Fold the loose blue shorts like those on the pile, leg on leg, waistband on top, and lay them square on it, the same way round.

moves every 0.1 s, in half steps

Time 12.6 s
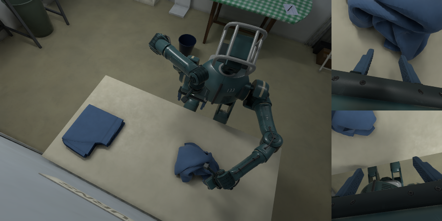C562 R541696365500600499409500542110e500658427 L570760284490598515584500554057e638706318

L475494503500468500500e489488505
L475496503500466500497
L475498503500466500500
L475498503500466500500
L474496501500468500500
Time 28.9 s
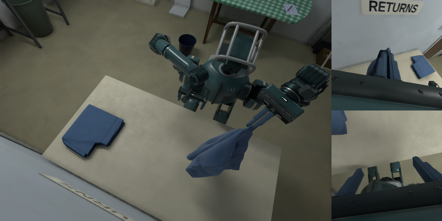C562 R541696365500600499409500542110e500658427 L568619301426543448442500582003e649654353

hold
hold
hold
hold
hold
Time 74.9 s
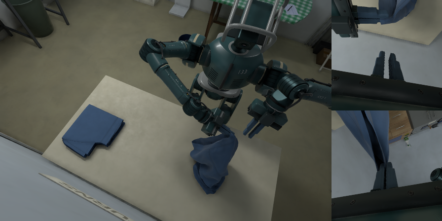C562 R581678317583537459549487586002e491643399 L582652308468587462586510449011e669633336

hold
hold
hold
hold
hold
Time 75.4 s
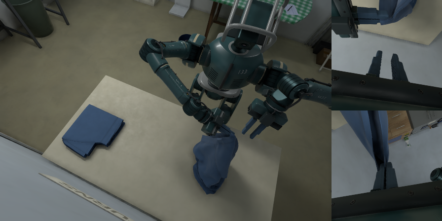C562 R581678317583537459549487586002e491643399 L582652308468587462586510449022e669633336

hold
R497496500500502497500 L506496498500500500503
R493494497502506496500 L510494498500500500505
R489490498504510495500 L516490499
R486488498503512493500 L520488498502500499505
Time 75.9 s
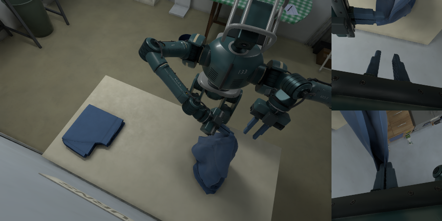C562 R580677316582536456552484584002e491642400 L585651308468587462586509449027e670634336

R483484497503514490500 L527486496
R478482496506518488500 L530486494500500500506
R475480496508520487500 L533486494e524500510
R474478494507522485500 L534484496500500500507
R474476494507524485500 L531486495
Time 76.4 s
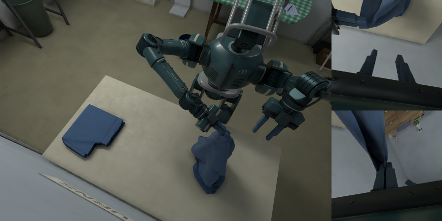C562 R573672315577530444563473573002e487641406 L593647307468587463586510449045e676634338

R474478491509524484500 L525492494
R476478490509526484500 L517498493496502501500
R475478488509528484500 L513500494494504502503
R476476490509528484500 L511502495492504503500
R475476488510528483500 L511506495491504501500
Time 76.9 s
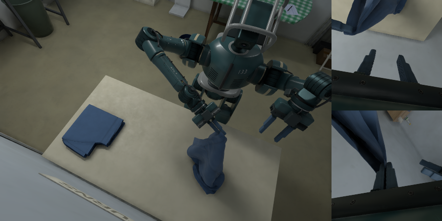C562 R566666312565525428574457552002e487637411 L598646305466585460584509447048e680637338

R475476488509528481500 L510508493491502501500
R476476487507528483500 L508510494492502503504
R475476488509528484500 L508512494492504503500
R478476489510528483500 L509514496492504503500
R478478489509528481500 L508516497492504503500
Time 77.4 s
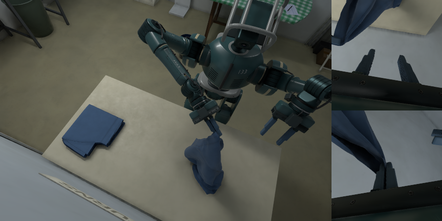C562 R560659309548523415576441527002e491630415 L601649303463581455582506444052e686641339

R476480487507528483500 L507516495492504503503
R476478487509528484500 L505516497492504503500
R476478487510528483500 L505518497492504503500
R478480489510528483500 L505518497492504503500
R478482489510530483500e532472504 L505520497494504502503
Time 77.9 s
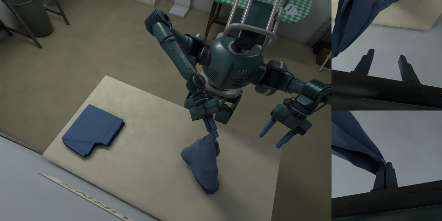C562 R553654305528525407569427501002e499622418 L602654302459576450580504440055e691646339

R478482489507530483500e524482500 L503520498494504502500
R478484489507528483500e519488496 L503520498491504501500
R479486488510528483500e517492493 L500520497491504501500
R480488489510528483500e511498488 L500520497492504503500
R480492489507528483500e506502484 L500522500493504505500
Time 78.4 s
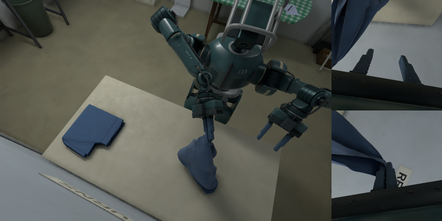C562 R547650302507532405552418476002e504619416 L603660301456572446578500437058e695651340

R480492489507528483500e503504480 L498520501493502505500
R479492488510528483500 L494522502493502505500
R479494488510528483500 L491524501495504506500
R480492489507528483500 L490524502495504506500
R481492491507528483500 L488526504495502506500
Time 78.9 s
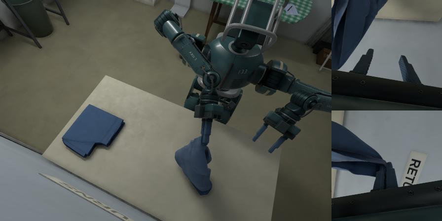C562 R542649298488541409529414458002e508618411 L601666302451566443576500435058e698655340

R481492491510528483500 L485528506493502505500
R481494491510528483500 L482530505493502505500e503506500
R483496490509528484500 L479530505495504506500e503504500
R483494490507528483500 L476530507495504506500
R484494491507528483500 L477534509495502506500
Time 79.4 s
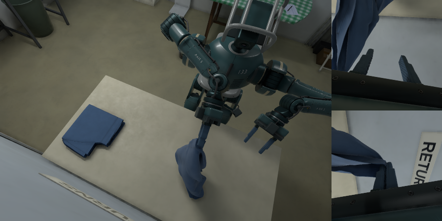C562 R537647295472552419502416445002e514618405 L595674303446560441574500433058e698657339

R484496491510528483500e529502475 L474534508495502506500
R484498491510526483500e529504472 L472534510493504505500
R486498490509526484500 L472536510493504505500
R487500492507524485500 L474532508495502506500
R491498494506522488500 L477528506496502505500
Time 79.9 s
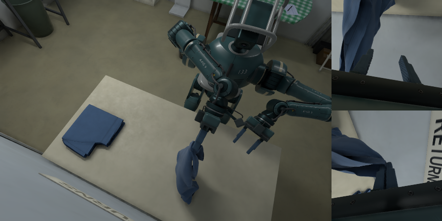C562 R533647293463565433474424441002e522620398 L588684305442553439572500431058e695659336

R492498496505518489500 L480524507495502503500
R494498495503514490500 L485520506
R495500496503512493500 L486514505497502502500
R498500497502508496500 L491510504
R499498498500504497500 L497506502
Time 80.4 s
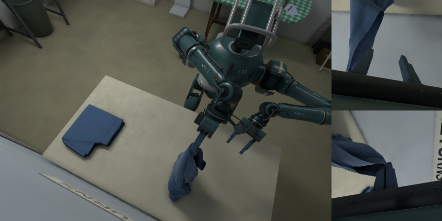C562 R531648291460570441461429442002e526623393 L583689306439550438571500430058e691661333

hold
R500500503500500500500
hold
R500498500 L500500500
hold
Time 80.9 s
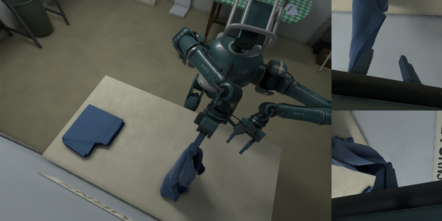C562 R531648292460570441460429442002e526623393 L583689306439550438571500430058e691661332

hold
hold
hold
hold
hold
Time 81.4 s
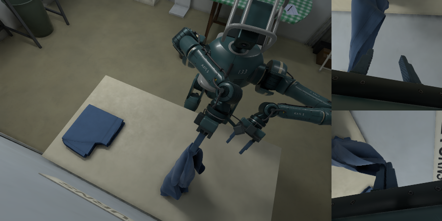C562 R531648292460570441460429442002e526623393 L583689306439550438571500430058e691661332

hold
hold
hold
hold
hold
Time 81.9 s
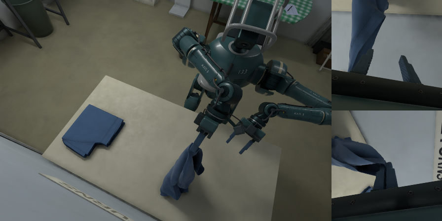C562 R531648292460570441460429442002e526623393 L583689306439550438571500430058e691661332

hold
hold
hold
hold
hold
hold
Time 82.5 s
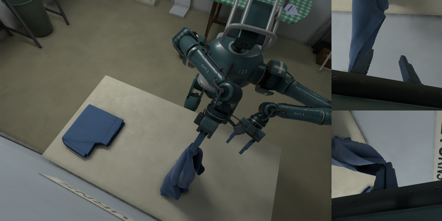C562 R531648292460570441460429442002e526623393 L583689306439550438571500430058e691661332

hold
hold
hold
hold
hold
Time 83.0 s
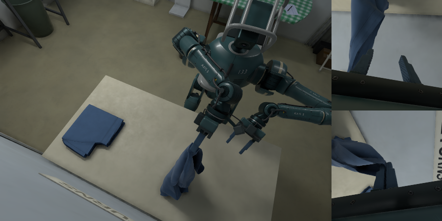C562 R531648292460570441460429442002e526623393 L583689306439550438571500430058e691661332

hold
L500504497500504503500
L501508492500510503500
L504514485500516503500
L503520480498520504500
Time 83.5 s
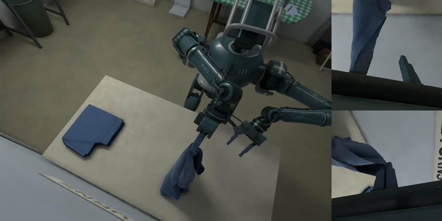C562 R531648292460570441460429442002e526623393 L584691304434549442566500425058e695664334

L502526479498526504500
L501528477498530504500
L502530474498532504500
L500532476499534506500
L498530477497532507500e505496504
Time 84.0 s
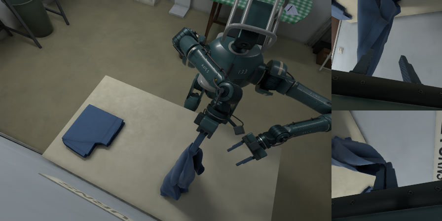C562 R531648292460570441460429442002e526623393 L584700297417545466539502408058e701669338

L499520481496522505500e494480499
L499506491e494480499
hold
hold
hold
L500500500
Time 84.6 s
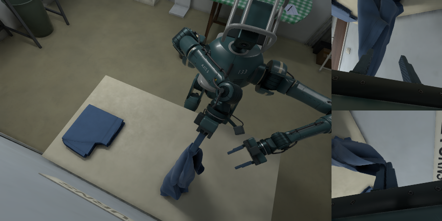C562 R531648292460570441460429442002e526623393 L584702295415543471533501406058e700666338

hold
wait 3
L502504499496500505500
L500510497495500511500
L501516494494500519500e508534501
L499518491492500523500e510550500
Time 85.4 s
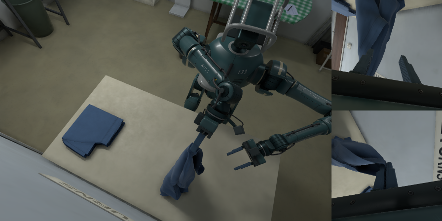C562 R531648292460570441460429442002e526623393 L583704294411535469533500406058e701670338

L497518492493500522500
L498514494495500518500
L499512496494500516500
L498512494494500516497
L498520490494504516500e494538499
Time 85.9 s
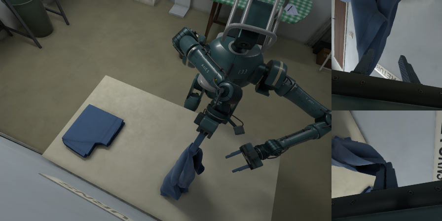C562 R531648292460570441460429442002e526623393 L583708292406515468532500405055e702685339

L494526487494512516500e485522489
L487528485496524512500
L486532483499532506500
L485530481500534500500
L485528481500536497500
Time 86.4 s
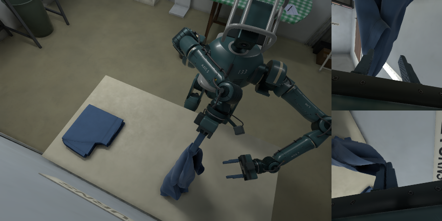C562 R531648292460570441460429442002e526623393 L579716287401508493507500400055e693684331

L484522484500536497500
L485518489498536497497e434488465
L484514491498536497500
L483512493498536494500
L480514497498534494500
